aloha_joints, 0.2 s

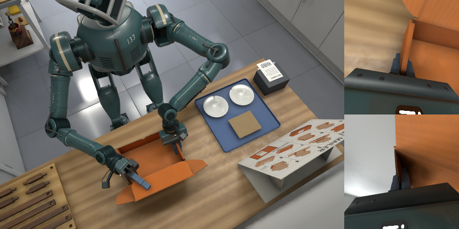R joints 52 27 -47 86 -164 14 -58, 687 -71 192, 84 53 10, 12 0 -99, 3. L joints 99 28 -111 100 -115 66 -97, 546 98 23, 48 2 -88, 4 -100 0, 9. Torso joints 262. Base. Camera 910 -34 1121, -44 14 -89, 36 93 -3
[1.724, 0.488, -1.931, 1.751, -2.010, 1.158, -1.692, 0.09, 0.907, 0.473, -0.823, 1.506, -2.864, 0.242, -1.006, 0.02, 0.262, 0.000, 0.000, 0.000]

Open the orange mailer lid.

[1.727, 0.523, -1.937, 1.765, -2.032, 1.130, -1.716, 0.06, 0.870, 0.404, -0.772, 1.458, -2.839, 0.230, -1.122, 0.00, 0.261, 0.000, 0.000, 0.000]
